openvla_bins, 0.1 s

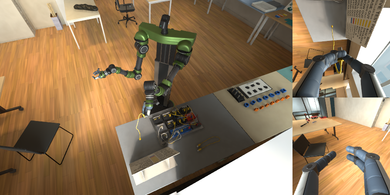R -576 -243 1655, -90 2 43, 22 -83 51, 25, tips 0 -21 146, 12 20 147, -12 20 147. L -7 134 1157, -24 79 57, 28 61 -74, 0, tips 0 10 144, 12 3 140, -12 -14 146. Base. Camera 1520, -1 -60 -80

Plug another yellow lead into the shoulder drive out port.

128 128 128 128 128 128 50 128 128 128 128 128 128 128 128 128 123 130 143 129 127 133 0 128 128 128 128 128 128 128 128 128 128 128 128
